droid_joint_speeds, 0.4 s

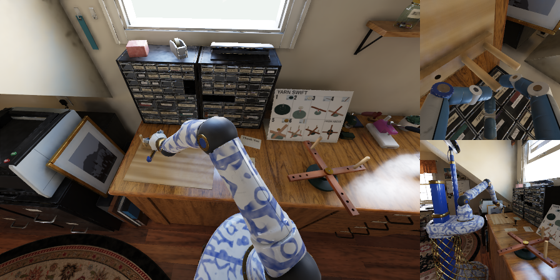R joints -45 56 16 88 18 -20 -28, 465 604 113, 46 68 -56, 33 46 83, 21, tips 0 -5 131, 22 12 147, -22 12 146. Torso joints 516. Base. Camera 14 171 785, 61 16 -78, 26 -97 0

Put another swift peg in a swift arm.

[-0.03, 0.11, -0.03, -0.16, 0.01, 0.05, -0.01, 0.86, 0.000, 0.000, 0.000, 0.000, 0.000, 0.000, 0.000, 0.000, 0.000, 0.000, 0.000, 0.000, 0.000]
